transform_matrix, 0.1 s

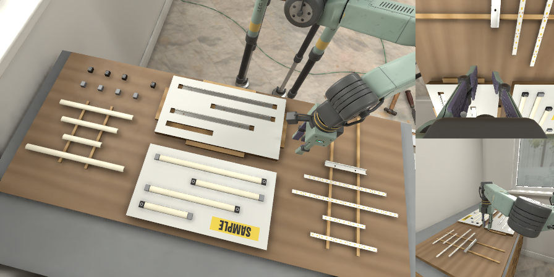R 623 93 85, 1 -1 -100, 100 8 0, 30. Base. Camera 947 -102 737, -36 -9 -93, -30 95 3
matrix: -0.079 0.997 0.005 0.623 0.997 0.079 -0.006 0.093 -0.006 0.005 -1.000 0.085; gripper: 0.030
base: 0.000 0.000 0.000

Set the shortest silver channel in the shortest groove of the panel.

matrix: -0.080 0.997 0.004 0.627 0.997 0.080 0.001 0.151 0.000 0.004 -1.000 0.084
